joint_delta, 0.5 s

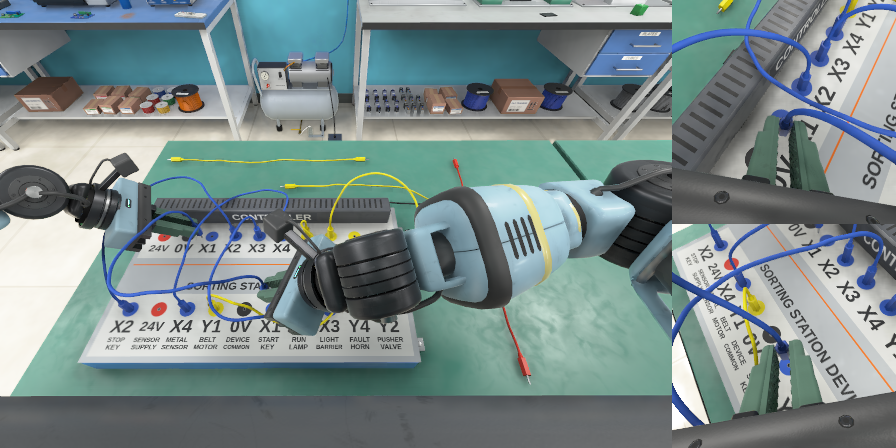R joints 100 20 -93 128 -135 59 46, 353 96 972, 27 65 -72, 94 -33 5, 11. L joints 101 72 -95 108 -69 41 -50, 496 275 938, 29 -62 -73, -93 -35 -8, 11. Torso joints 450. Base. Head 0 51. Camera 164 0 1358, 63 0 -78, 0 -100 0

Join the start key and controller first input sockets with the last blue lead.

R456503472483443482496489 L498473497490483490523489 B500500500
